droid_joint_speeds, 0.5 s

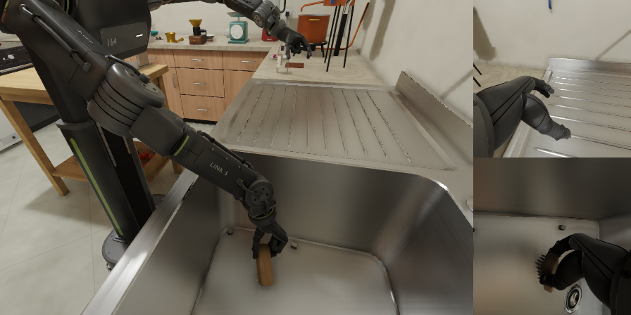R joints 60 20 -114 38 77 -32 -5, 568 -270 670, -17 -48 -86, 76 49 -43, 28, tips 11 16 104, 21 56 105, 7 58 105, -9 36 47, -18 35 43. L joints 105 73 -122 103 56 -26 97, 589 331 1023, 32 -56 -77, -87 -50 0, 71, tips 13 2 104, 20 -81 105, 6 -80 106, -8 -34 55, -18 -33 50. Torso joints 765. Camera 592 -592 1203, -21 78 -58, 97 25 -2

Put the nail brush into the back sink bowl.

[0.00, 0.00, 0.00, 0.01, -0.01, 0.00, 0.01, 0.54, -0.004, -0.058, 0.012, 0.000, 0.034, 0.007, 0.002, 0.029, 0.006, 0.000, 0.000, 0.000, 0.000, 0.000, 0.000, 0.00, 0.00, 0.00, 0.00, 0.00, 0.00, 0.00, 0.12, 0.000, 0.000, 0.000, 0.000, 0.000, 0.000, 0.000, 0.000, 0.000, 0.000, 0.000, 0.000, 0.000, 0.000, 0.000, 0.000]
